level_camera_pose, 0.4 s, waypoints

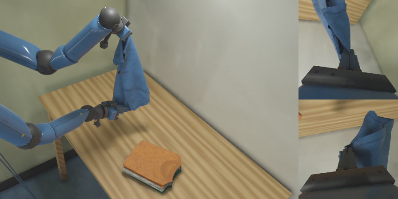R -57 1024 1161, 73 34 59, -63 0 77, 3. L -65 627 1181, 20 65 74, -72 -42 56, 6. Base. Camera 2016, 4 64 77, 100 -6 0
R486756540573534559437500577003 L484657545520565574428458556006 B500500500

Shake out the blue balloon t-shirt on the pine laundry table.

R485756540573535559437501577003 L483657546521565573428459556005
